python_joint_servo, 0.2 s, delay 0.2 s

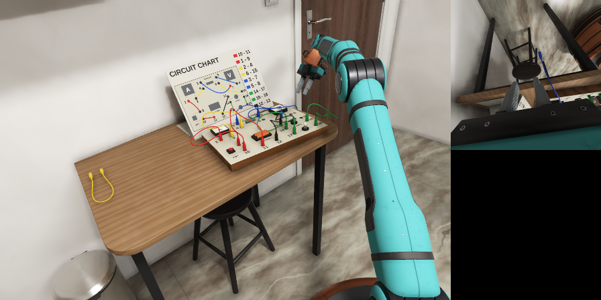R joints 16 49 47 29 107 -128, 1000 -155 794, -25 55 -80, -91 -42 -1, 30. Base. Camera -186 347 1298, 85 -7 -52, -17 -97 -15
arm.servo_j([0.271, 0.854, 0.826, 0.500, 1.864, -2.233])
arm.gripper.move(0.030)
base.move(0.000, 0.000, 0.000)

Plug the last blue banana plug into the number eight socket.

arm.servo_j([0.279, 0.880, 0.844, 0.510, 1.840, -2.245])
